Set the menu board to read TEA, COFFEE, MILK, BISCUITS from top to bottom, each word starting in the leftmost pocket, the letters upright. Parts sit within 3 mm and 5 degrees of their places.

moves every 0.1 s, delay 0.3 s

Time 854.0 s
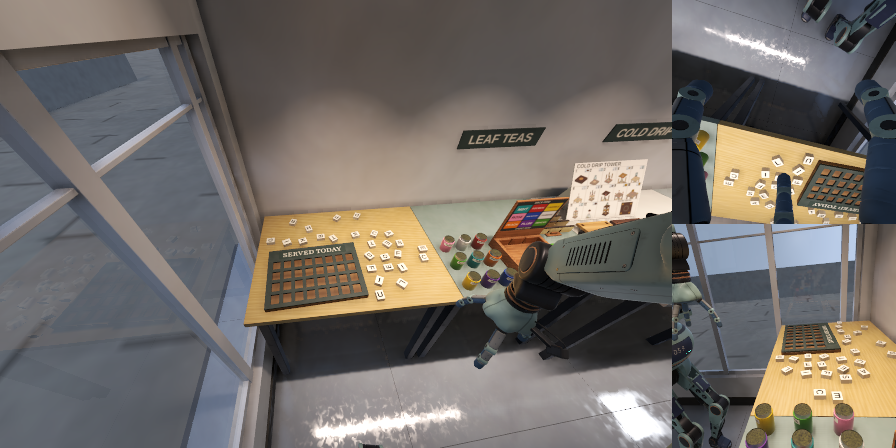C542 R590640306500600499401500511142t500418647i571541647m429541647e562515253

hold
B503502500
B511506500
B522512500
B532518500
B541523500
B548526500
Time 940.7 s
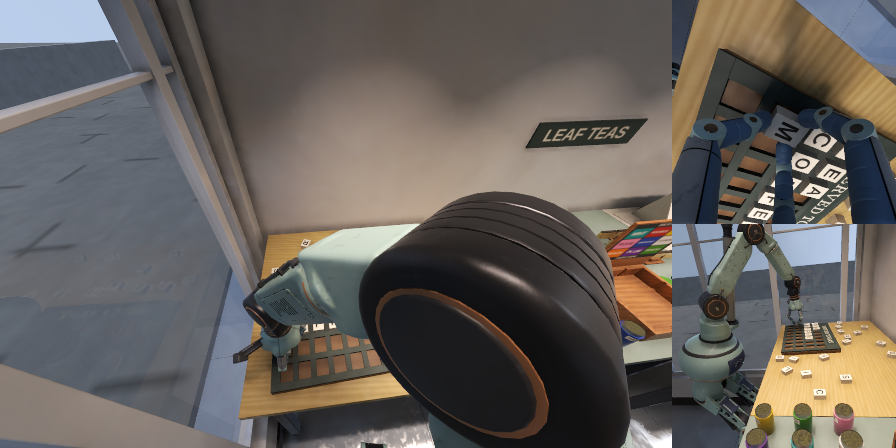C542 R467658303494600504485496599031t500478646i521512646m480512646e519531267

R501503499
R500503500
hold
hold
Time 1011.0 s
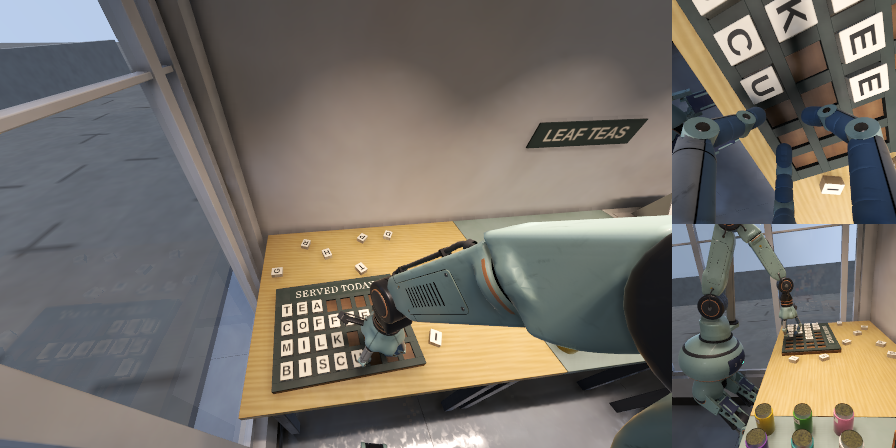C542 R530652303498600500567501575042t500471646i525514646m475515646e548518256

R556503514500486498500
R552508513500487498500
R543511511500489499500
R529512507501492499500
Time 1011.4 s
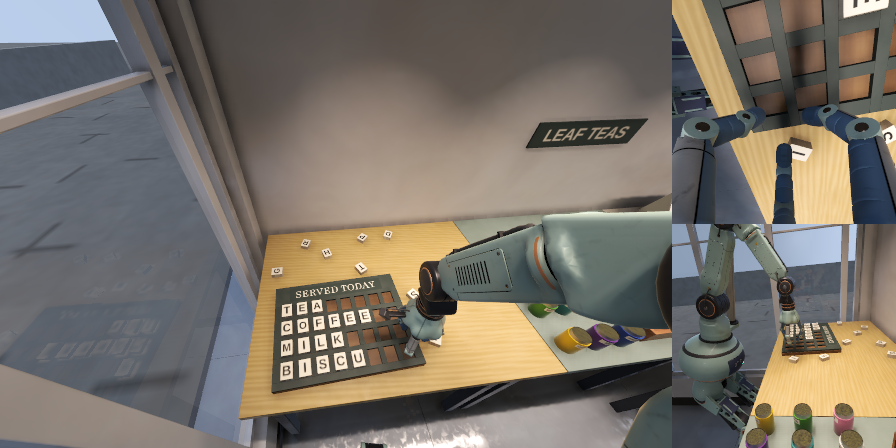C542 R552652309499600500551501586042t500471646i525514646m475515646e553518257

R517511504501495499500
R508507502
hold
hold
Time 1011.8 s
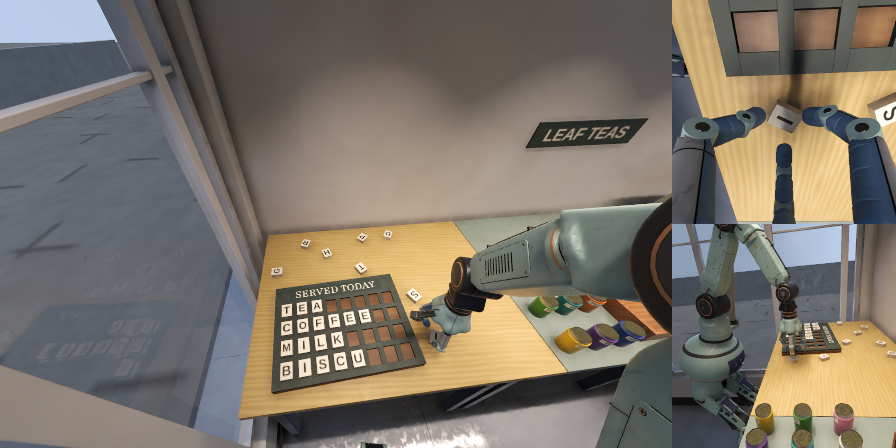C542 R569657313500600500537500593042t500471646i525515646m475515646e559522264

hold
R500509500
R500517501500499500500
R500516501
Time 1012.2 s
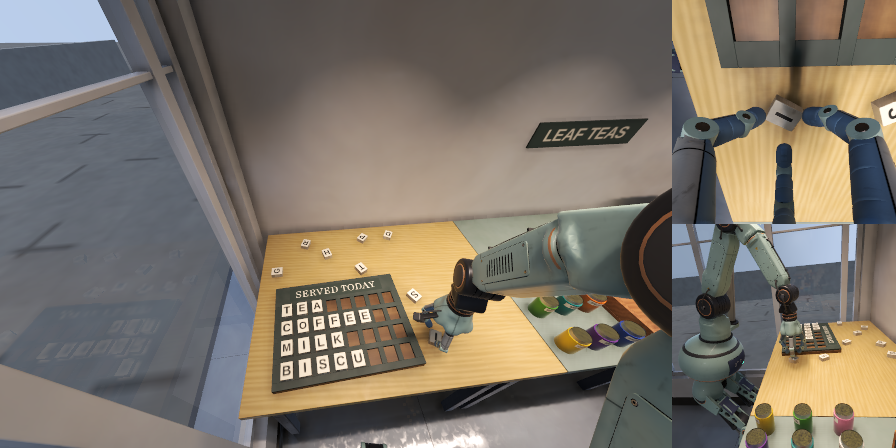C542 R570658313500600500537500593042t500471646i525515646m475515646e560523264

R500510500500500500500
R500505499
hold
hold
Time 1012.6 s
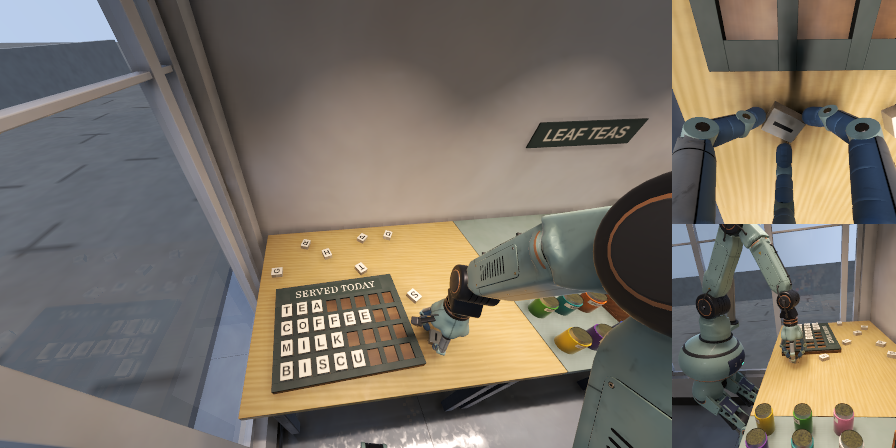C542 R570664313500600500536500593042t500471646i525515646m475515646e560526269

hold
Rt500504500i497498500m504498500
hold
Rt500504500i497498500m504498500
Rt500504500i497498500m504498500
Rt500502500i496498500m504497500
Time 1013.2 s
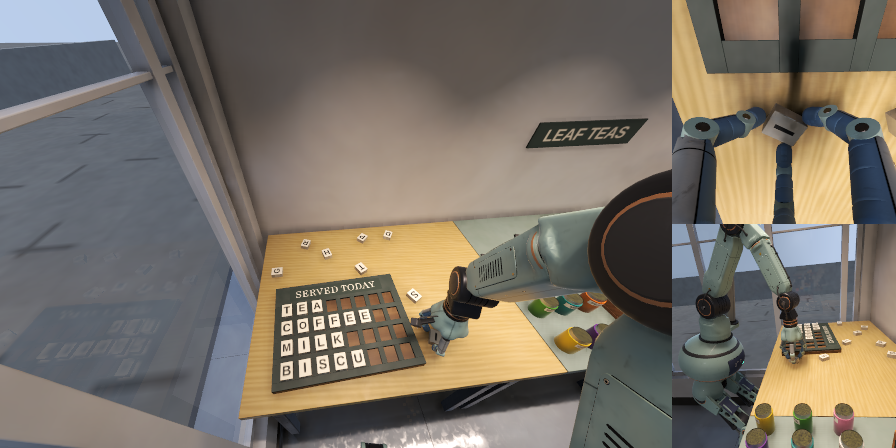C542 R570664313500600500536500593039t500473646i524514646m477514646e561526270

Ri497498499m503498499
Rt500505498i493496497m507496497
Rt500508497i489494495m511494495
R500494500
R500482500i490495496
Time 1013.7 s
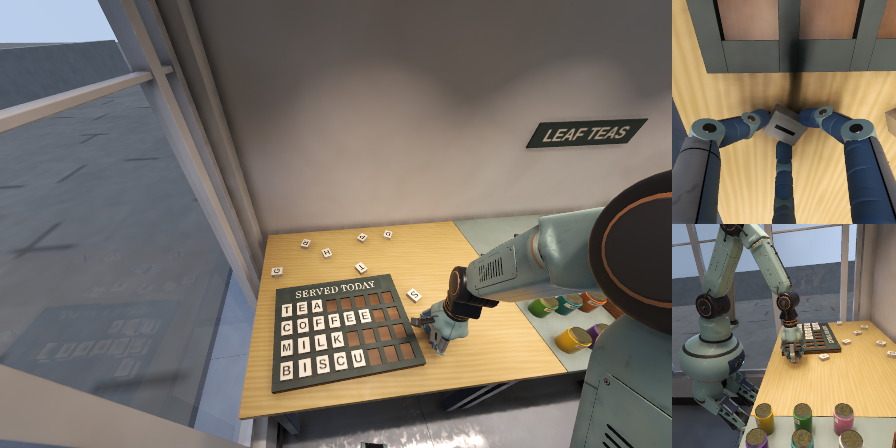C542 R570664313500600500536500593033t500475647i522512647m479512647e561526270

R494475498500498500500t500507497
R483476495500494500500
R467480491500489500500
R452485486499484500500
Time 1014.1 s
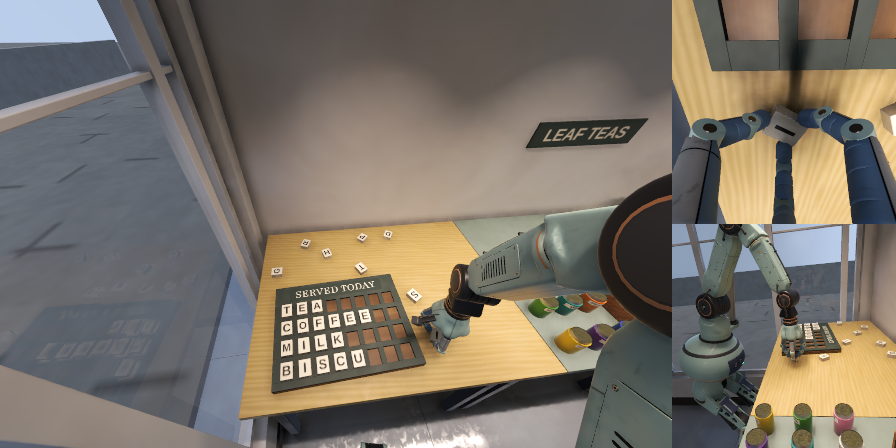C542 R569659313500600500536500593031t500476646i521512646m480512646e559523264

R442490482500480501500
R440497481502479503500
R444503483503481504500
R452507485502484504500
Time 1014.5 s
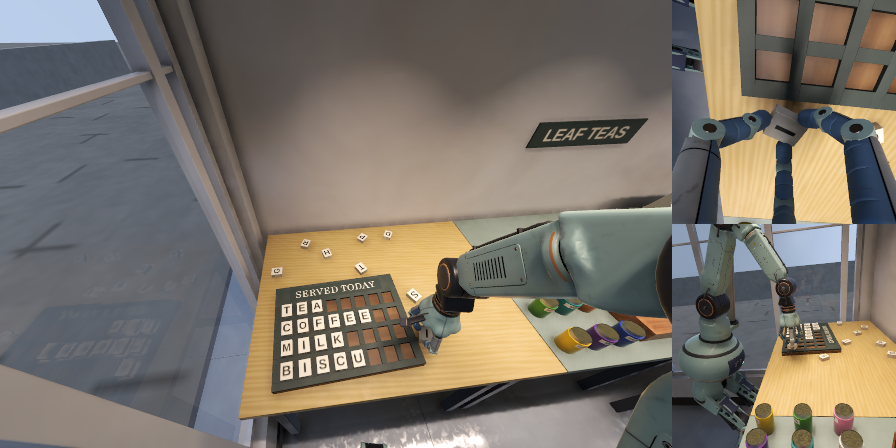C542 R553651308500600500517500599031t500477646i521512646m480512646e553518255

R464509489502487503500
R476509493502491503500
R487506496501496502500
hold
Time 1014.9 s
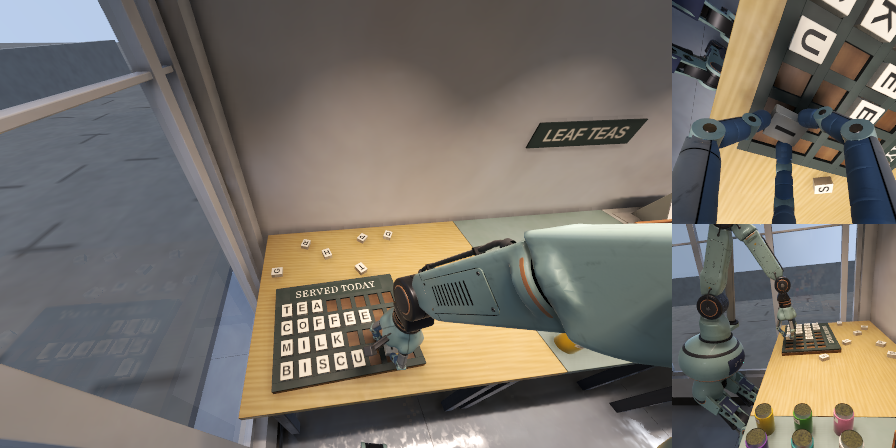C542 R532652302497600503492496600031t500477646i521512646m480512646e550517253

hold
R500500500
hold
R500503500
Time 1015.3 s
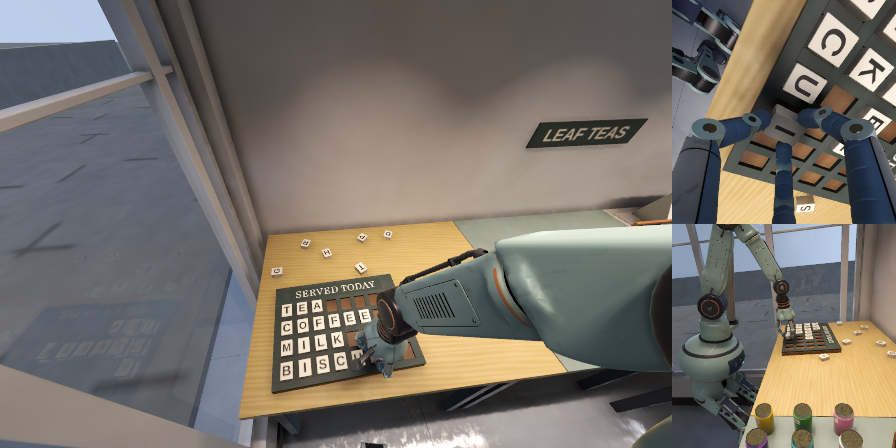C542 R526654300494600505484494599031t500477646i521512646m480512646e548517255

R499509501500499500500
R499512501
R500509500m511496495
R501505499
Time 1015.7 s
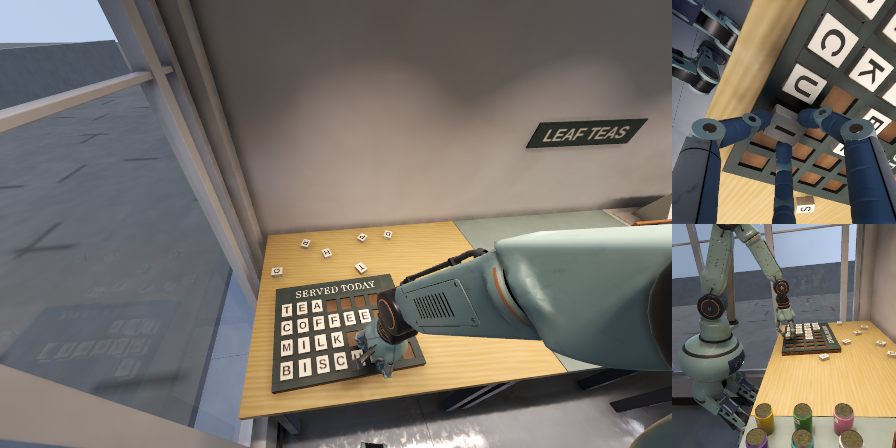C542 R525655300494600505484494599031t500477646i521512646m480512646e547518256

R502503499
R501502499
R500502500
R500502500
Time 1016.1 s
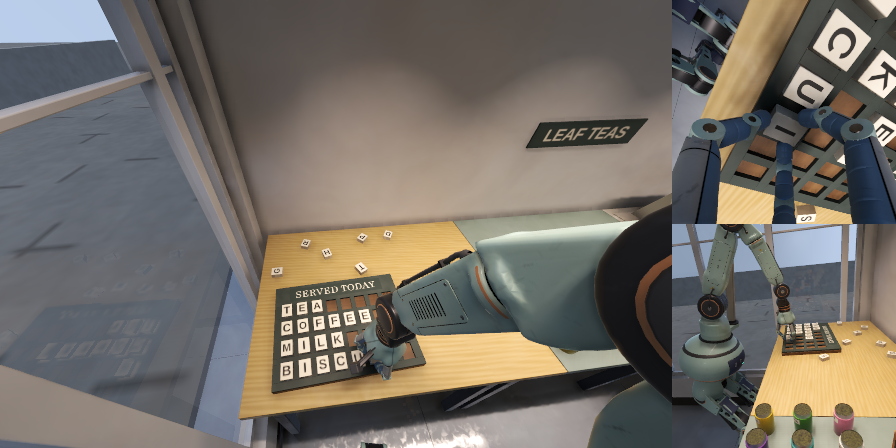C542 R526659300494600505484494598031t500477646i522512646m480512646e547520259

hold
hold
R500500500500499500500t500503499i495498498m505497498
Rt500499500i500499500m500499500
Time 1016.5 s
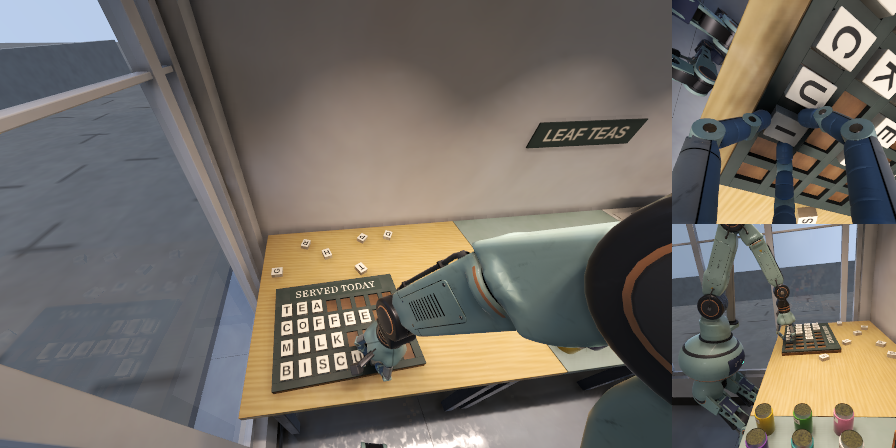C542 R526660299494600505484494598031t500477646i522512646m480512646e546520259

Rt500498500i502501500m498501500
R500499500t500496500i503502500m497502500
R500493500
R500488502
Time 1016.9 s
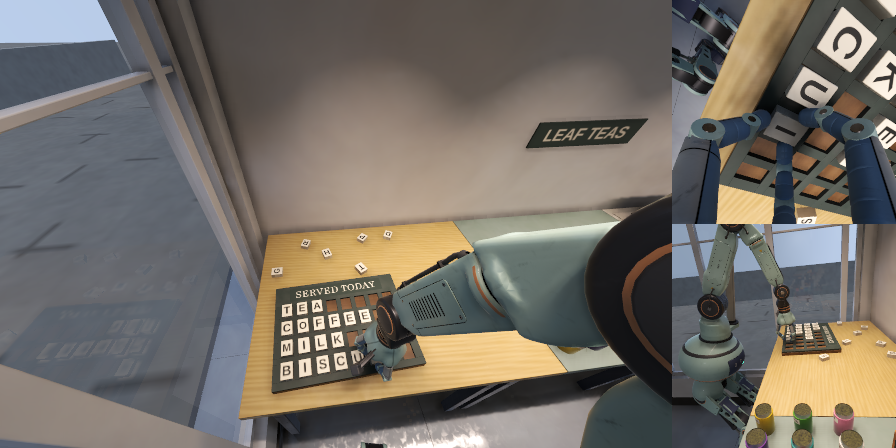C542 R526660299494600505483494598034t500476646i523512646m479513646e546520259

R500487512499502499500t500499500m498501500
R499488525498506498500t500499500
R498490543497510497500t500498500
R497492557497513497500m499500500
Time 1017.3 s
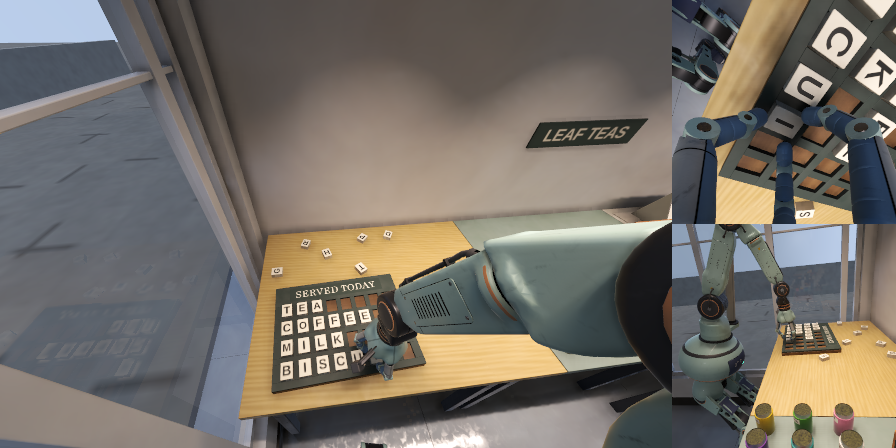C542 R526655302494600504484495599040t500473646i525514646m476514646e547519257

R497495563498515497500t500499500
R497498562499515498500t500500501
R497499562500515499500
R497500563500515500500
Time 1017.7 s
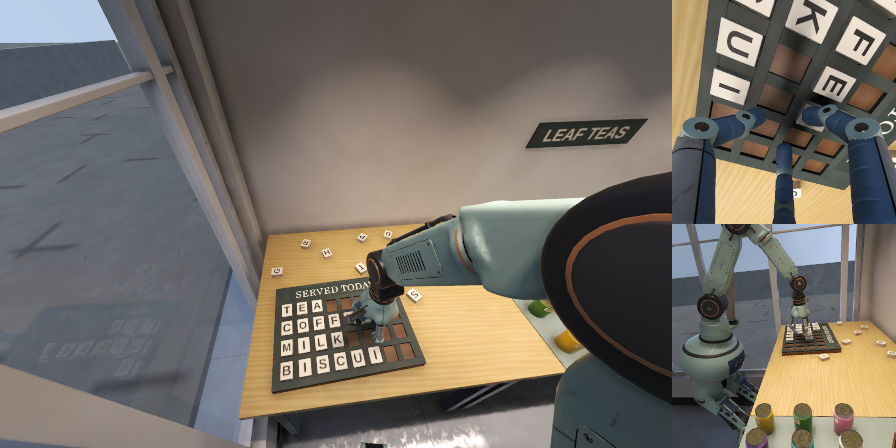C542 R525652324499600500502500600042t500471646i525514646m475515646e544525268

R497501561501514500500
R497503560501514500500
R497507555501513500500
R498511545501511500500
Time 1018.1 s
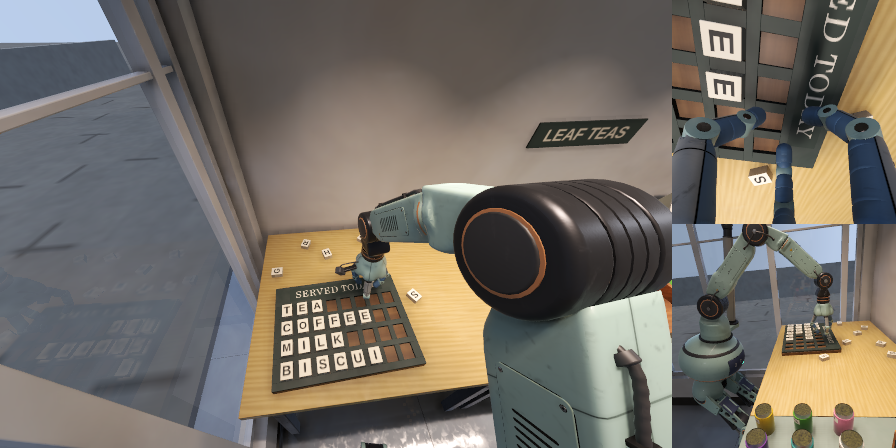C542 R523652351500600499525501597042t500471647i525514646m475515646e542538284

R499513531502507500500
R499512519502504500500
R499506508501502500500
R500502502
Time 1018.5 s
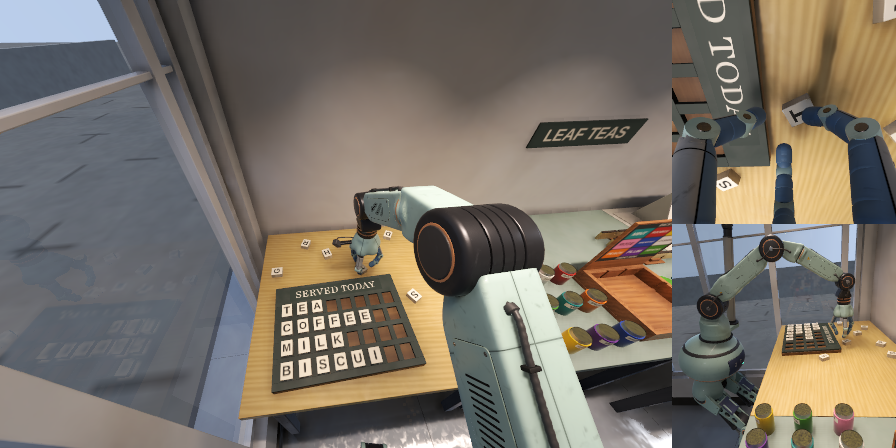C542 R522656370500600499540501592042t500471647i525514646m475515646e540551294

hold
hold
R500508500
R500516500
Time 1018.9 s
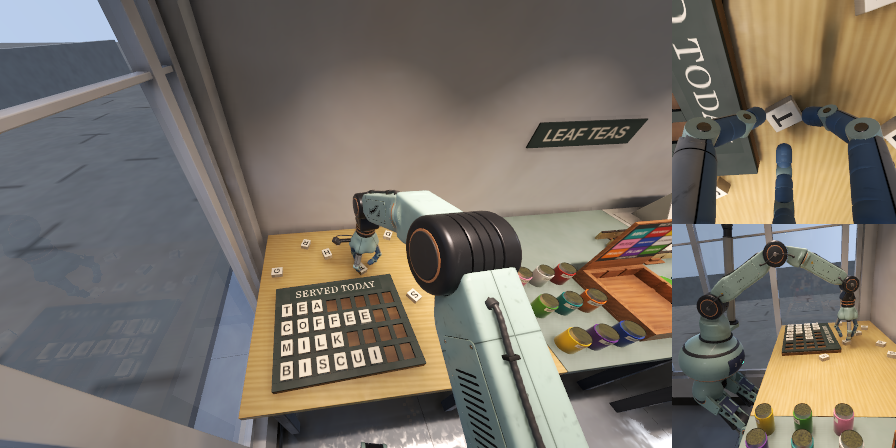C542 R522658373500600500542500591042t500471647i525514646m475515646e539556298

R501516500
R501511500
R500505500
hold
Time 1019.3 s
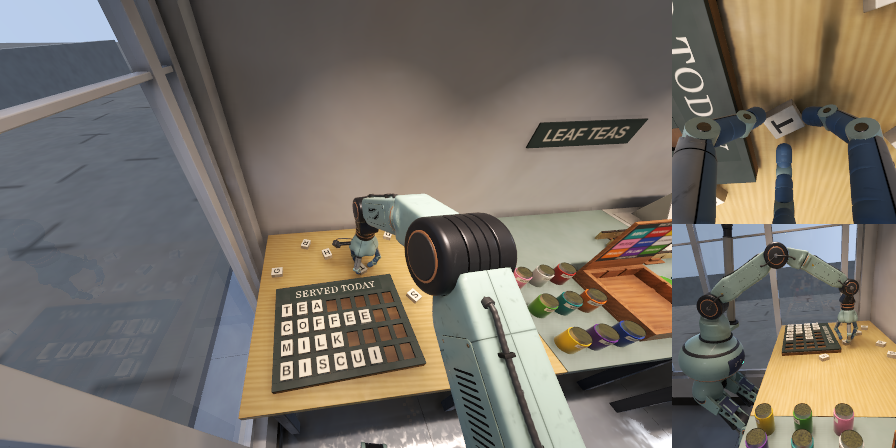C542 R522663373500600500542500591042t500471647i525514646m475515646e539558299

hold
Rt500505500i496498500m504498500
hold
Rt500505500m504498500
Rt500505500i496498500m504498500
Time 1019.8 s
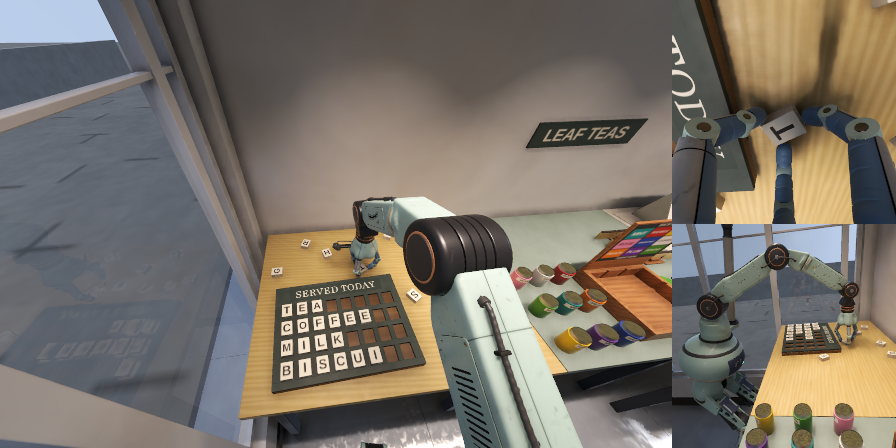C542 R522665373500600500542500591040t500472647i525514646m476514646e539559299

Rt500503499i497498499m503498499
Rt500506497i493496497m507495497
R500498500t500508496i490494495m510494495
R500488500
R500478499500498500500m509494496
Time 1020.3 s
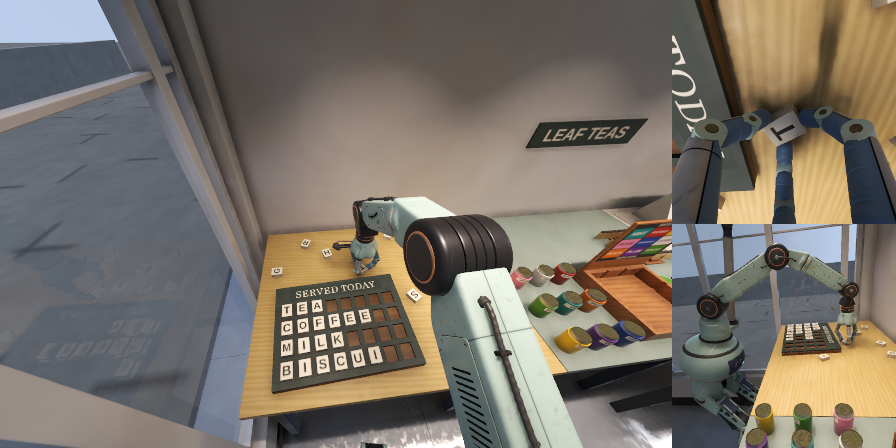C542 R522665373500600500542500591034t500476647i522513647m478513647e539559299

R502475491500491500500
R503476482500481500500
R506482470500468500500m509494496
R508488461500458500500t500508497
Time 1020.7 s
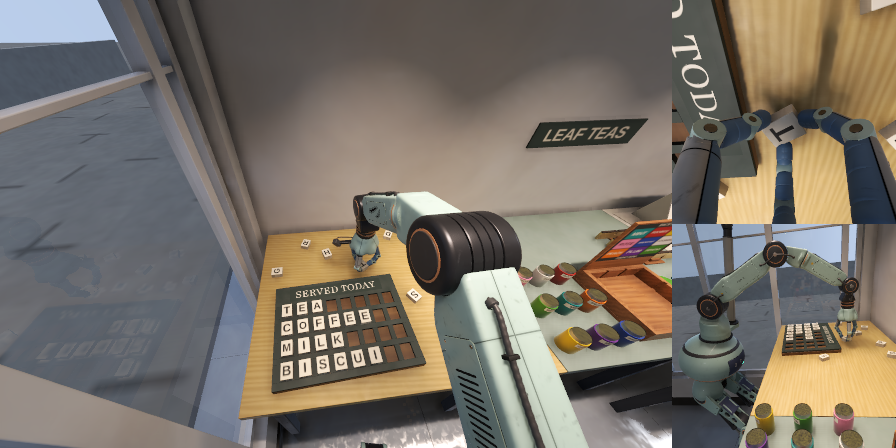C542 R523657372500600500536500593032t500477646i521512646m479513646e540554296

R508493457499454500500
R508497455499452499500
R508499455500452499500
R508499456500453499500
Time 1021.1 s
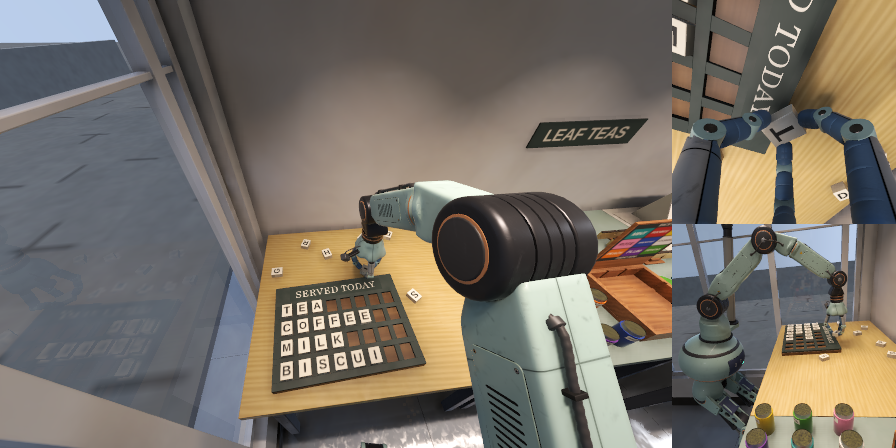C542 R526651356500600501479499598032t500477646i521512646m479513646e543539285

R509500457500452500500
R509501456500452501500
R509501456501452501500
R509501456502452500500
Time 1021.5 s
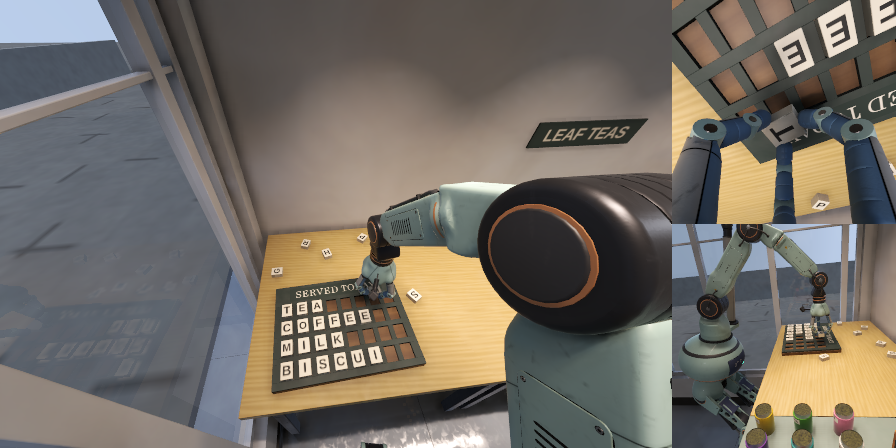C542 R529650337499600501419499559032t500477646i521512646m479513646e546528273

R508502456502452500500
R508503457502453500500
R508505462503458500500
R506507469503466500500
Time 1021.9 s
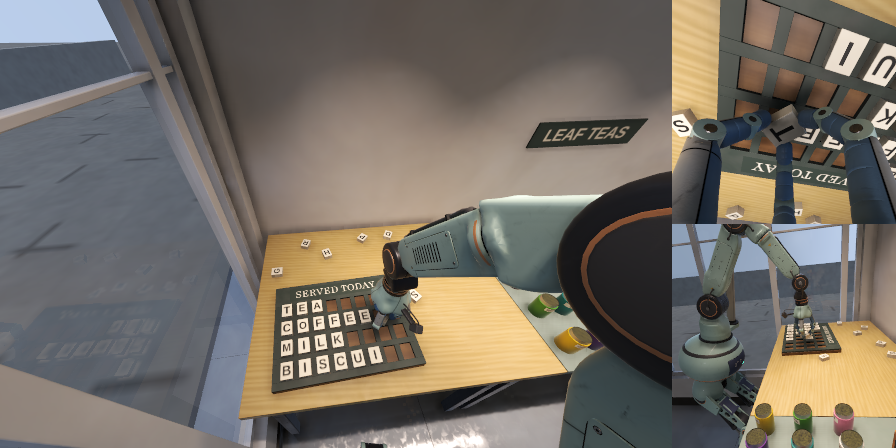C542 R533651317496600503401497489032t500477646i521512646m479513646e549521261

R504508478501476500500
R502507488500486500500
R501504495500493500500
hold
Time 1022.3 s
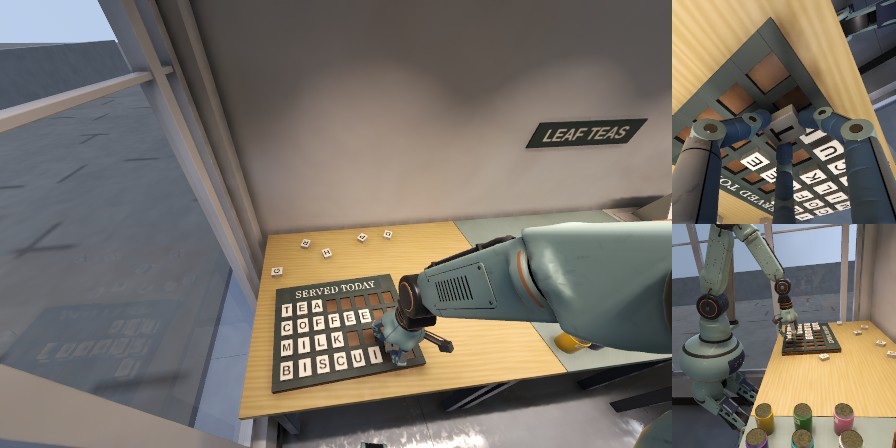C542 R536654303494600505419498441032t500477646i521512646m479513646e551517255

hold
R500506501500501500500
R501512501499502501500
R501511500
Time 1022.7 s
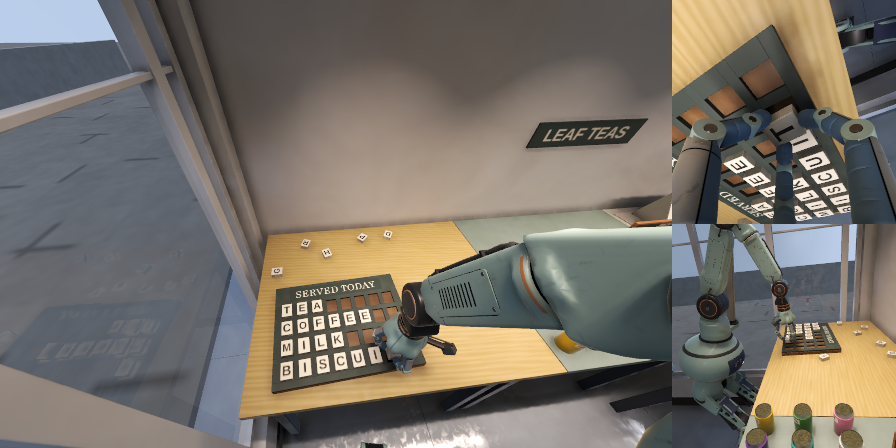C542 R536655302493600504423498436032t500477646i521512646m479513646e551517255

R500506500
R501503499
R501503499
R501503499
